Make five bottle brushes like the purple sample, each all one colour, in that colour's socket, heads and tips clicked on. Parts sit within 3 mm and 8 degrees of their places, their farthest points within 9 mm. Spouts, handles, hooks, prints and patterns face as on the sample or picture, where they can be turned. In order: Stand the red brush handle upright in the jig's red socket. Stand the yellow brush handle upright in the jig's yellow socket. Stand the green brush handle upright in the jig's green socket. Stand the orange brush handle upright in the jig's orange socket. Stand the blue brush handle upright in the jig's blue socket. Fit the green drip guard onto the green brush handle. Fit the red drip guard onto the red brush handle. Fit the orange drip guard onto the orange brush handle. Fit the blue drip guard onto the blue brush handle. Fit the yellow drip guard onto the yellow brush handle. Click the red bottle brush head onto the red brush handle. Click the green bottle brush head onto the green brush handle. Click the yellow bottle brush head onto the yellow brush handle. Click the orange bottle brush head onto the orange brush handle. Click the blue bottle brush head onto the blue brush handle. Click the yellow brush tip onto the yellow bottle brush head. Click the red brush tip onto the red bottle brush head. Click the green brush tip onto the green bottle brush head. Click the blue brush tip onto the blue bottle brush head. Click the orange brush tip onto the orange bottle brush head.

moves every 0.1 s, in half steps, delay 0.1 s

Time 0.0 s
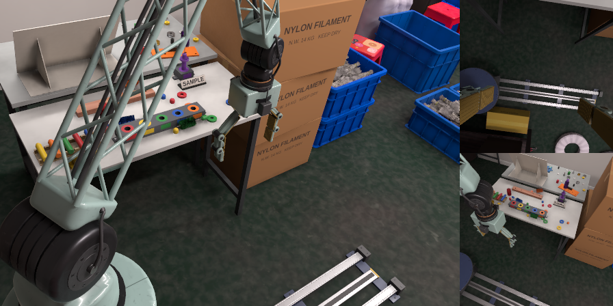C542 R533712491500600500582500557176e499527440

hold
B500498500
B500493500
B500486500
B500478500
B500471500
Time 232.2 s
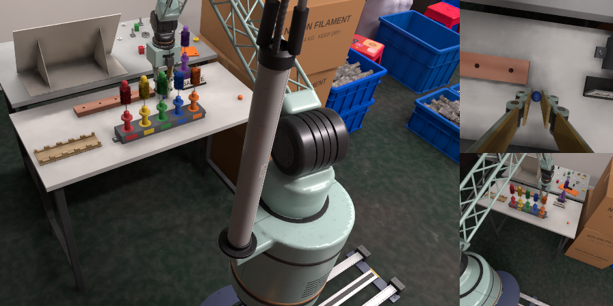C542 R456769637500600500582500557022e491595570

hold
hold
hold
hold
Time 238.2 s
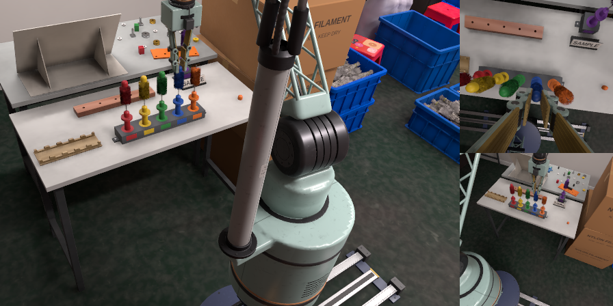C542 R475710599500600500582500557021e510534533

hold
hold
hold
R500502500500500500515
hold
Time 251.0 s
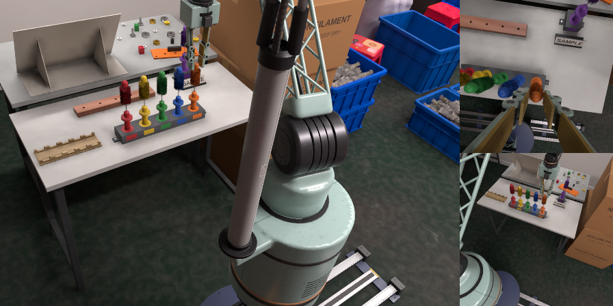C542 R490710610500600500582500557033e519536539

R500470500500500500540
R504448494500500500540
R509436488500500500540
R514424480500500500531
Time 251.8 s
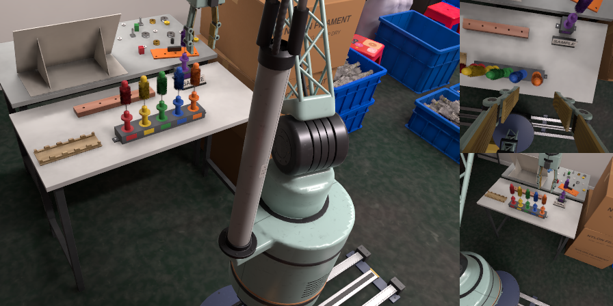C542 R494687605499600501582500557080e525523525

R510464488
R506478493
R503486497
hold
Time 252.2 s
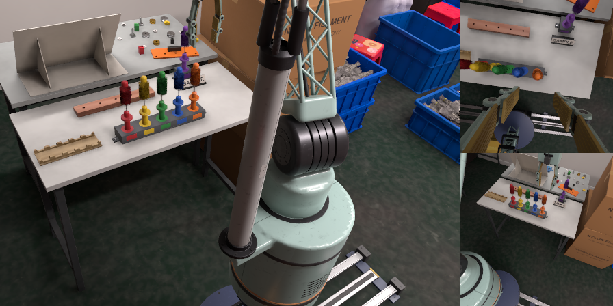C542 R496680602499600501582500557080e528518518

hold
hold
R500500500
hold
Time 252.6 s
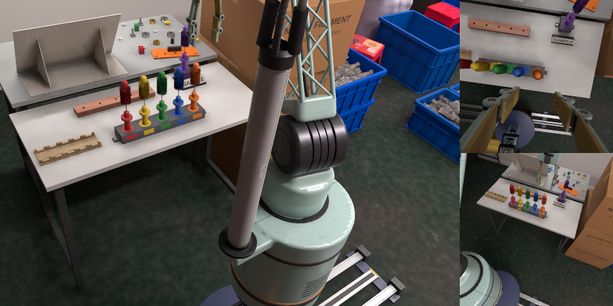C542 R496680602500600500582500557080e528518518

hold
hold
hold
hold
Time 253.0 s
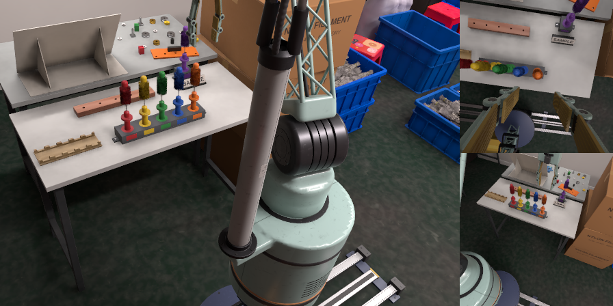C542 R496680602500600500582500557080e528518518

hold
hold
hold
hold
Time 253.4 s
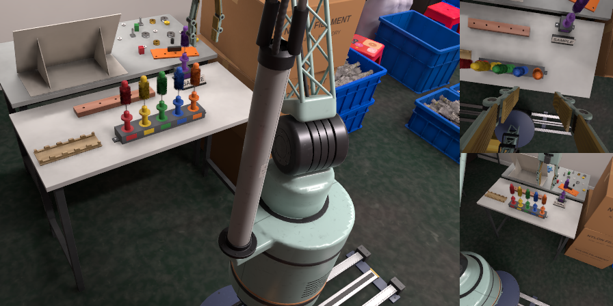C542 R496680602500600500582500557080e528518518

done
